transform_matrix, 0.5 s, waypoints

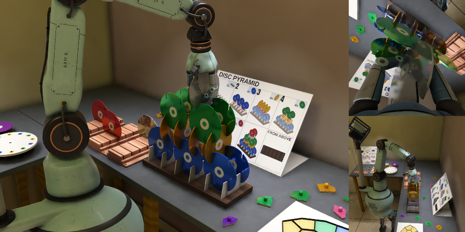R -80 -412 290, 0 -10 -100, 97 23 -2, 0, tips 0 -8 144, 4 5 145, -6 4 145. Base. Camera -989 232 687, 79 -47 -38, -51 -86 1
matrix: -0.227 0.974 -0.001 -0.080 0.969 0.226 -0.099 -0.412 -0.096 -0.024 -0.995 0.290; gripper: 0.000; thumb: 0.000 -0.008 0.144; index: 0.004 0.005 0.145; middle: -0.006 0.004 0.145
base: 0.000 0.000 0.000

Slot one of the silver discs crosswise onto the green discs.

matrix: -0.241 0.970 0.016 -0.082 0.967 0.242 -0.084 -0.411 -0.085 -0.005 -0.996 0.267; gripper: 0.019; thumb: 0.000 0.011 0.133; index: -0.020 -0.011 0.125; middle: 0.019 -0.011 0.125
